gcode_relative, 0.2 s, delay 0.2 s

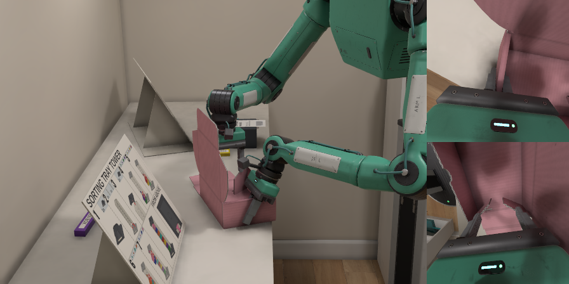R 486 -117 82, -1 0 -100, 100 1 -1, 80. L 496 88 21, 47 0 -88, 1 -100 0, 10. Base. Camera 1018 1600 812, -26 -90 -34, -96 29 -3

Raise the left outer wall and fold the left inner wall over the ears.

T1 G91 G1 X2.9 Y-23.9 Z22.7 A1.8 B2.2 C-5.6 S32.7
T2 G91 G1 X0.7 Y0.5 Z10.5 A0.0 B-0.1 C-0.1 S24.6
